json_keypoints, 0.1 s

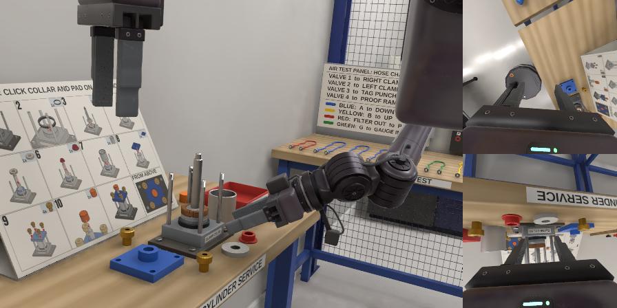R 401 -79 53, 83 27 -49, -32 95 0, 58. L 378 277 292, 0 0 -100, 88 -48 0, 62. Base. Camera 27 677 358, 45 -87 -21, -88 -48 8
{"right": {"points": [301.7, -111.5, 112.3, 413.3, -115.7, 53.5, 388.7, -41.7, 53.3]}, "left": {"points": [377.7, 277.2, 412.1, 413.5, 257.4, 292.1, 341.8, 296.7, 292.0]}, "base": [0.0, 0.0, 0.000]}

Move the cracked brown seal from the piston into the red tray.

{"right": {"points": [329.7, -161.1, 131.2, 438.2, -135.3, 72.2, 394.7, -70.6, 71.9]}, "left": {"points": [378.3, 275.0, 412.2, 414.1, 255.3, 292.2, 342.5, 294.7, 292.2]}}
